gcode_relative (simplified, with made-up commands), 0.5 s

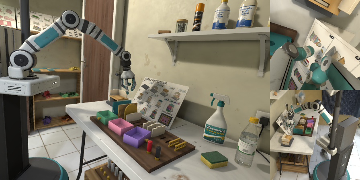R 672 279 913, 21 10 -97, 96 18 23, 22, tips 0 -16 147, -20 7 93, 12 16 146, -12 16 147, -76 -25 147. Base. Camera 730 -898 1153, -1 98 -20, 99 3 10

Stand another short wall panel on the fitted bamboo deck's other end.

G91 G1 X54.2 Y-125.9 Z-10.3 A2.7 B1.2 C-22.5 S21.6
